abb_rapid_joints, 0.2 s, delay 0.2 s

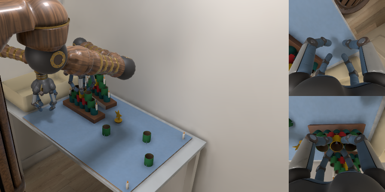R joints 0 65 -88 84 65 -89 40, 578 208 169, 1 0 -100, 72 69 1, 45, tips 0 -33 178, 32 0 178, 0 31 178, -32 0 178. L joints 82 66 -129 139 45 -86 75, 357 266 122, 0 0 -100, -99 -13 0, 56, tips 0 38 179, 38 0 179, 0 -38 179, -37 0 178. Torso joints 449. Base. Camera -380 -985 1021, 69 52 -50, 63 -77 7
T_ROB_R: MoveAbsJ [0.1,65.2,-88.2,83.6,64.6,-88.7,39.7], vmax, fine, tool0;
T_ROB_R: g_MoveTo 44.7;
T_ROB_R: Set_thumb [0.0,-33.4,177.8];
T_ROB_R: Set_index [32.0,-0.5,178.1];
T_ROB_R: Set_middle [0.4,30.9,178.5];
T_ROB_R: Set_ring [-31.7,-0.1,178.5];
T_ROB_L: MoveAbsJ [82.2,66.2,-128.7,139.5,45.4,-86.0,74.6], vmax, fine, tool0;
T_ROB_L: g_MoveTo 55.6;
T_ROB_L: Set_thumb [0.0,37.6,178.7];
T_ROB_L: Set_index [37.5,0.1,178.6];
T_ROB_L: Set_middle [0.2,-37.5,178.6];
T_ROB_L: Set_ring [-37.1,-0.3,178.3];
Set_torso [448.5];
Set_base [0.0,0.0,0.0];

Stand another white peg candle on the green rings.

T_ROB_R: MoveAbsJ [0.8,65.7,-87.6,85.3,65.0,-90.0,40.3], vmax, fine, tool0;
T_ROB_R: g_MoveTo 53.2;
T_ROB_R: Set_thumb [0.0,-36.4,177.8];
T_ROB_R: Set_index [36.0,-1.0,177.9];
T_ROB_R: Set_middle [0.4,36.8,178.2];
T_ROB_R: Set_ring [-36.5,-0.2,178.3];
T_ROB_L: Set_thumb [0.0,37.7,178.6];
T_ROB_L: Set_index [37.3,0.1,178.5];
T_ROB_L: Set_middle [0.2,-37.6,178.6];
T_ROB_L: Set_ring [-36.9,0.1,178.3];
Set_base [0.0,-0.1,0.0];
